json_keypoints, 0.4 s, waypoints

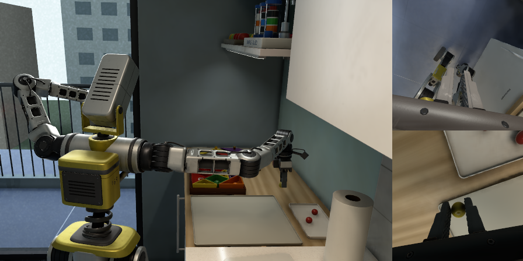R 345 -673 102, 0 -8 -100, -99 -11 1, 24. L 321 159 220, 0 1 -100, 42 -91 -1, 14. Base. Camera -997 -528 697, 95 17 -27, 19 -98 2
{"right": {"points": [345.4, -663.3, 221.3, 367.2, -670.2, 101.5, 323.8, -674.8, 101.8]}, "left": {"points": [320.8, 158.7, 340.0, 327.9, 144.0, 219.9, 313.7, 174.8, 220.1]}, "base": [0.0, 0.0, 0.000]}

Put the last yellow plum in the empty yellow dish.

{"right": {"points": [421.4, -533.2, 220.7, 443.3, -538.0, 101.0, 401.7, -544.7, 101.1]}}
